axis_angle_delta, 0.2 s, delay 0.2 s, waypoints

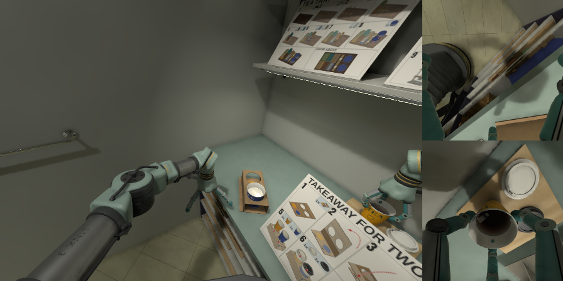R 397 -729 93, 0 0 -100, -58 81 0, 70, tips 0 -43 146, 38 22 146, -37 21 146. L 579 -60 33, 1 0 -100, 100 3 1, 142, tips 0 109 127, 93 -54 131, -95 -55 129. Base. Camera 115 -17 657, 83 -11 -55, -13 -99 0

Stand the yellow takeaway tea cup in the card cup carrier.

right position: 2.8 4.8 4.7; rotation: -0.04 0.64 0.77 0.6; gripper: 5.5; thumb: 0.0 0.9 -0.2; index: -1.2 -0.7 -0.3; middle: 1.1 -0.6 -0.3
left position: 0.0 0.0 0.0; rotation: -0.90 0.36 0.24 0.2; thumb: 0.0 0.0 0.1; index: 0.3 -0.2 -0.2; middle: 0.0 0.0 0.0
base: 0.0 0.0 0.0
